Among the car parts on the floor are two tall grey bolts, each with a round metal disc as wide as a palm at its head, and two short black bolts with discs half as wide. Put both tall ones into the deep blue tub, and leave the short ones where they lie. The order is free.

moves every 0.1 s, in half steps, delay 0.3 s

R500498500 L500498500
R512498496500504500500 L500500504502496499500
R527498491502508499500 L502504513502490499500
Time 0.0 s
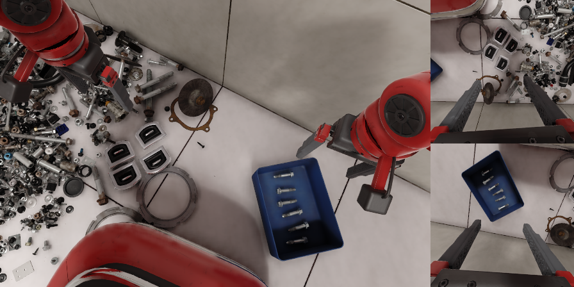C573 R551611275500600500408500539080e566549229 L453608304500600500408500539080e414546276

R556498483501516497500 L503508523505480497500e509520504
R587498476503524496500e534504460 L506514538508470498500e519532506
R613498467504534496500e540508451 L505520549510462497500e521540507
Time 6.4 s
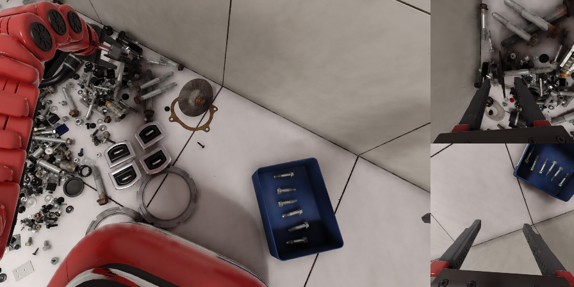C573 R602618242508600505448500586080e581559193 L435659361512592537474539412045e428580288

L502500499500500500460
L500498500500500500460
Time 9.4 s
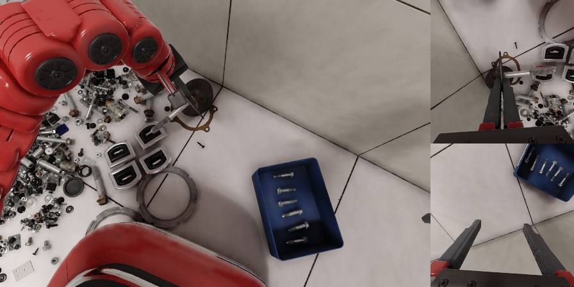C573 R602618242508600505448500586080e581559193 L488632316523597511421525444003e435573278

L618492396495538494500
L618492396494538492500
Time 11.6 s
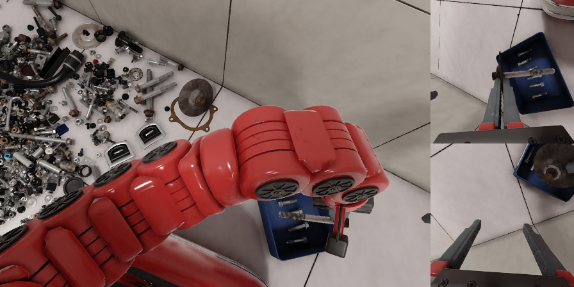C573 R602618242508600505448500586080e581559193 L562630252535591477409539514003e490576261

L499582498
L499596498
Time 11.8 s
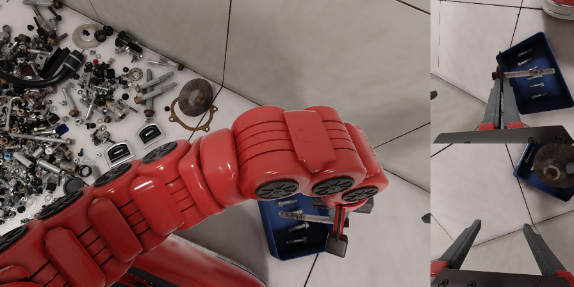C573 R602618242508600505448500586080e581559193 L562631252535591477409539514003e490576261

L498600501
L497590499
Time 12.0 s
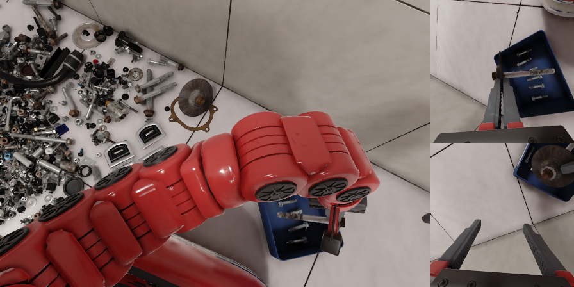C573 R602618242508600505448500586080e581559193 L562635252535591477409539514003e490578260

L496574500
L496554497
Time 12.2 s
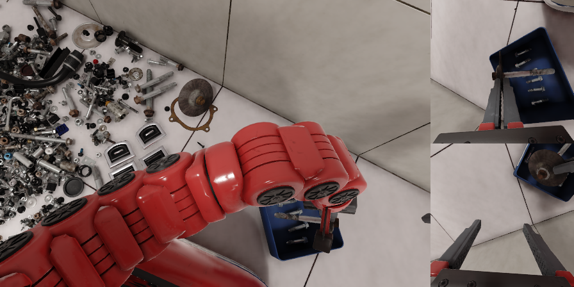C573 R602618242508600505448500586080e581559193 L562643252535591476409539514003e490581258

L498538501
L498528501
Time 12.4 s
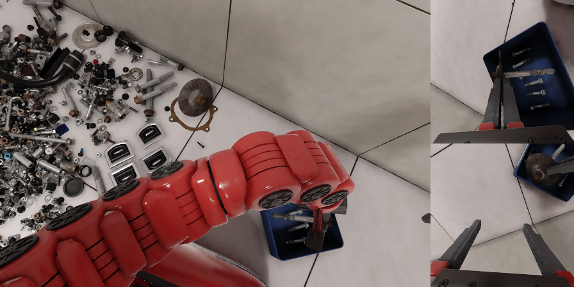C573 R602618242508600505448500586080e581559193 L562650252535591477409539514003e490584257

L500520500
hold
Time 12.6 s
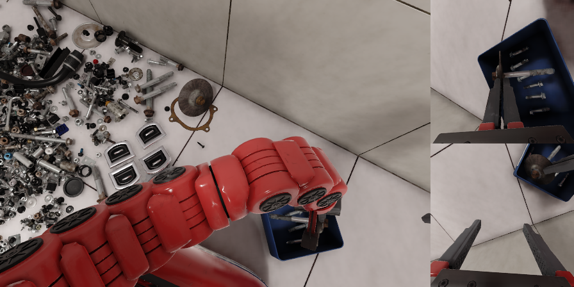C573 R602618242508600505448500586080e581559193 L562655252535591477409539514003e490586255

hold
hold
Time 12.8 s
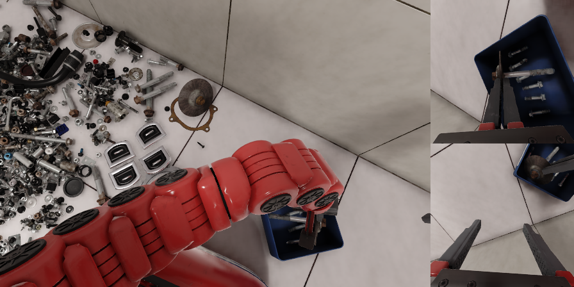C573 R602618242508600505448500586080e581559193 L562657252535591477409539514003e491587255

hold
hold
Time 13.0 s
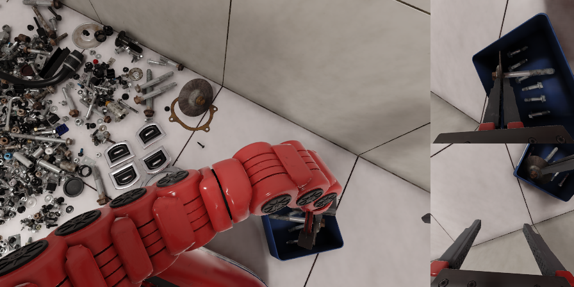C573 R602618242508600505448500586080e581559193 L562659252535591477409539514003e491587254

L498498501
L500502500
L500506500
L500508500
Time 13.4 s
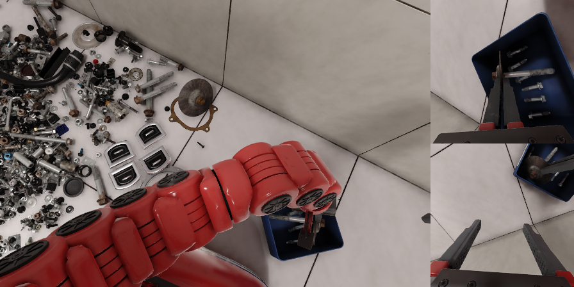C573 R602618242508600505448500586080e581559193 L562659252535591477409539514003e491587254

L500508500
L500496500
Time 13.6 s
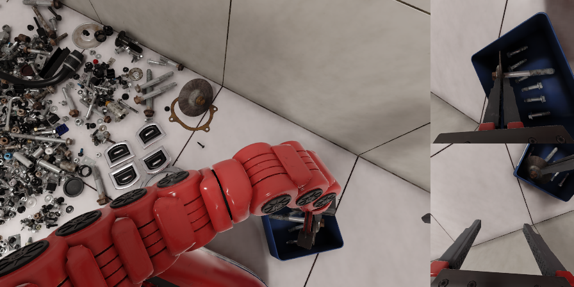C573 R602618242508600505448500586080e581559193 L562659252535591477409539514003e491587254

hold
hold
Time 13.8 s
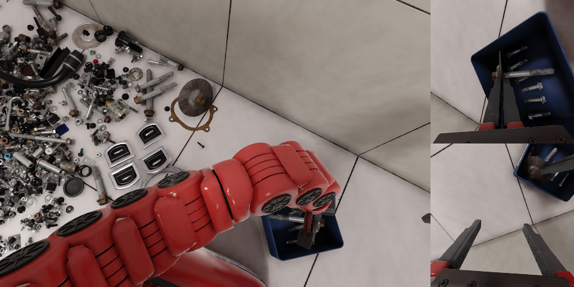C573 R602618242508600505448500586080e581559193 L562660252535591477409539514003e491587254

hold
hold
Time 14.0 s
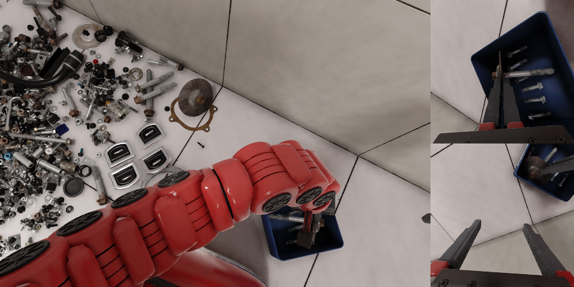C573 R602618242508600505448500586080e581559193 L562660252535591476409539514003e492587254

hold
L500498500500500500523
hold
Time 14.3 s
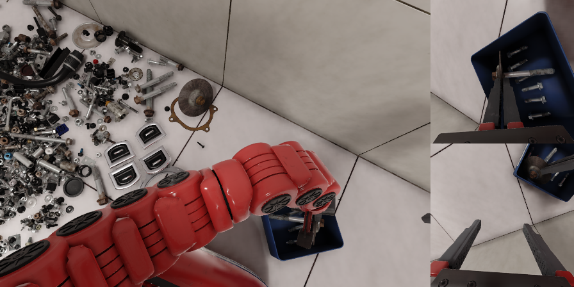C573 R602618242508600505448500586080e581559193 L562660252535591477409539514003e491587254

hold
hold
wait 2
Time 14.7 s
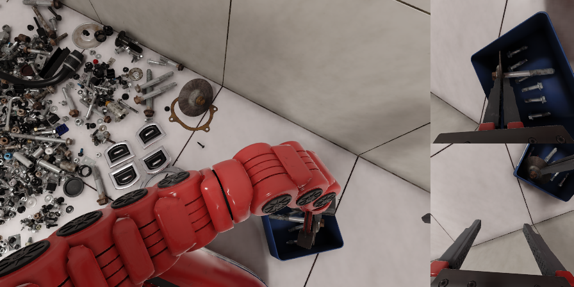C573 R602618242508600505448500586080e581559193 L562660252535591477409539514005e491587254

L496492502
L491478505
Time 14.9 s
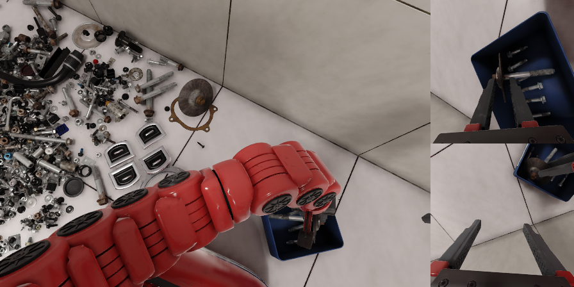C573 R602618242508600505448500586080e581559193 L562660252535591477409539514026e492587254

L487458509502500499500
L481436512503502496500
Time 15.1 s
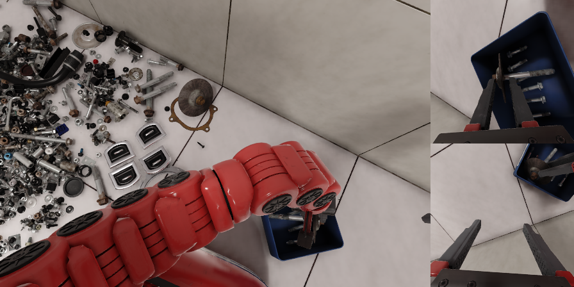C573 R602618242508600505448500586080e581559193 L562660252535591477409539514026e492587254

L477416516506504495519
L470398524511506490500
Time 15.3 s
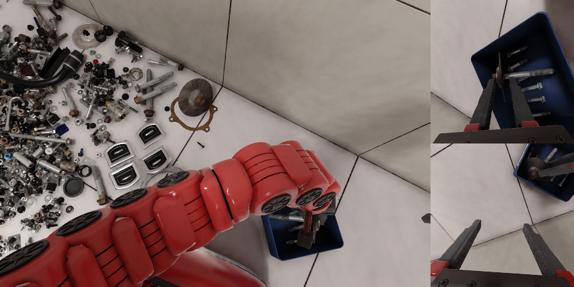C573 R602618242508600505448500586080e581559193 L562659252535591477409539514026e491587254

L456400538515508486500
L432430557517510485500
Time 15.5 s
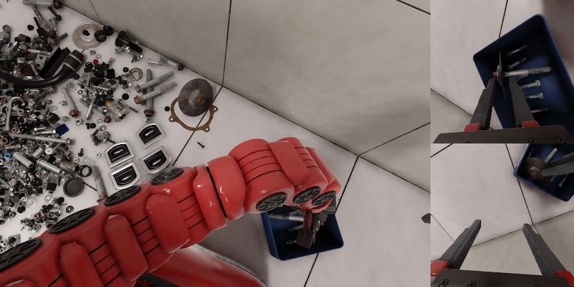C573 R602618242508600505448500586080e581559193 L561655253536591478409539514026e489587255

L413464576519510484500e385494543
L395496589519510484500e370502541
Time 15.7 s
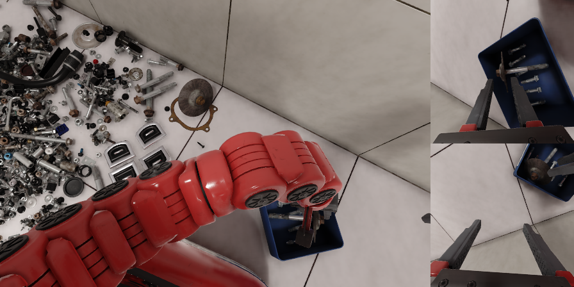C573 R602618242508600505448500586080e581559193 L559648255537590479410541516040e485585257

L389508594519510484500e366502536
L386516598520510486500e367502529
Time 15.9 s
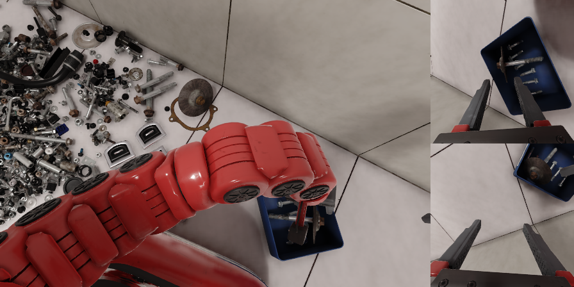C573 R602618242508600505448500586080e581559193 L555641258541590483412544520045e479584260

L385518596520510486500e370500523
L386514598520510486500
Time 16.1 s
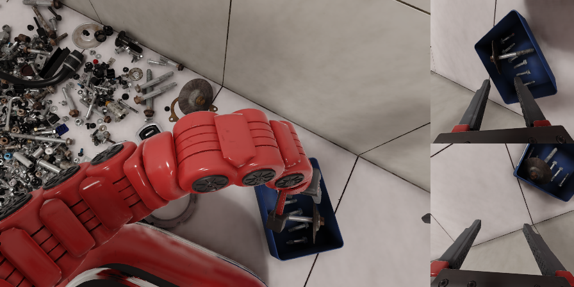C573 R602618242508600505448500586080e581559193 L548640264544589486415546524045e470584263

L386516598520508486500
L386514598521508485500
